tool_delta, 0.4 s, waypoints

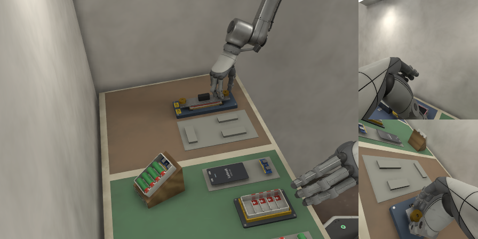R 81 896 1401, 0 100 1, -72 0 -70, 35, tips 14 25 134, 25 76 136, 7 76 135, -11 43 71. L 185 603 620, -80 59 13, 43 41 81, 104, tips 9 10 133, 25 -112 135, 7 -113 135, -11 -113 131. Base. Camera 944, -6 58 81, 99 10 0

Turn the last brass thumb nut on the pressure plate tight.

R501499500499501391501t499500500i500500500m500500500r500500499 L500500500500500500500 B500500500
